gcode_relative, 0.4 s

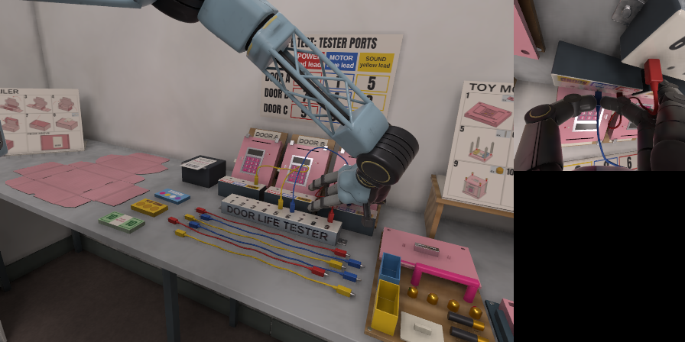R 820 423 75, 27 69 -67, -93 38 1, 5, tips 0 -17 157, 30 99 174, 0 11 160, -30 98 175. Base. Camera 375 -188 402, 27 90 -34, 96 -27 5

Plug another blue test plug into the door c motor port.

G91 G1 X0.4 Y0.4 Z2.0 A-1.2 B0.4 C0.3 S22.7
M100 (thumb) 0.0 -12.2 5.0
M100 (index) 0.0 17.4 -13.0
M100 (middle) 0.0 21.2 7.4
M100 (ring) 0.0 18.2 -13.0
